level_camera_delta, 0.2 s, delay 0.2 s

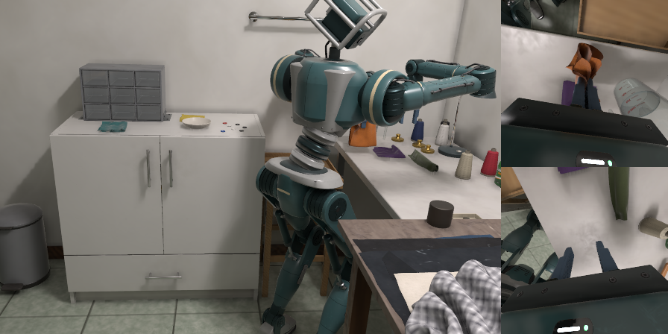R 644 442 1778, 1 100 -1, 100 -1 6, 43. L 523 523 1986, 0 100 0, -1 0 100, 3. Base. Camera 1416, 1 35 94, 100 -4 0

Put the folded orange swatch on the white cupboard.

R500499500 L499485499501500500499 B500500500
